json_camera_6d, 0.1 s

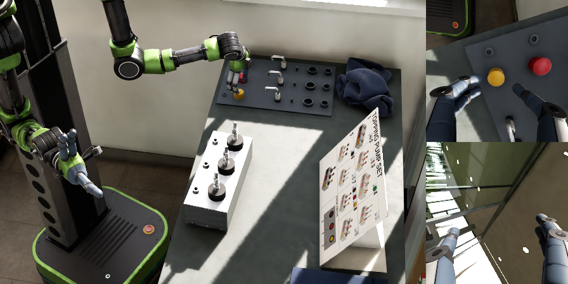R -295 51 1390, 42 -9 -91, -44 -89 -11, 126, tips 0 -75 146, 12 74 147, -12 74 147. L 98 -214 2286, 3 70 72, 53 -62 58, 52, tips 0 35 145, 12 -34 147, -12 -34 147. Base. Camera 1551, -3 -70 -71
{"right": {"position": [-0.295, 0.051, 1.390], "rotation": [0.798, -0.444, 0.408, -0.437, -0.892, -0.115], "gripper": 0.126, "thumb": [0.000, -0.075, 0.146], "index": [0.012, 0.074, 0.147], "middle": [-0.012, 0.074, 0.147]}, "left": {"position": [0.098, -0.214, 2.286], "rotation": [-0.846, -0.363, 0.390, 0.532, -0.617, 0.580], "gripper": 0.052, "thumb": [0.000, 0.035, 0.145], "index": [0.012, -0.034, 0.147], "middle": [-0.012, -0.034, 0.147]}, "base": [0.000, 0.000, 0.000]}

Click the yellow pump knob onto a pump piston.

{"right": {"position": [-0.295, 0.051, 1.390], "rotation": [0.798, -0.444, 0.408, -0.437, -0.892, -0.115], "gripper": 0.126, "thumb": [0.000, -0.075, 0.146], "index": [0.012, 0.074, 0.147], "middle": [-0.012, 0.074, 0.147]}, "left": {"position": [0.098, -0.205, 2.295], "rotation": [-0.846, -0.364, 0.390, 0.533, -0.616, 0.580], "gripper": 0.044, "thumb": [0.000, 0.031, 0.145], "index": [0.012, -0.029, 0.147], "middle": [-0.012, -0.029, 0.147]}, "base": [0.000, 0.000, 0.000]}
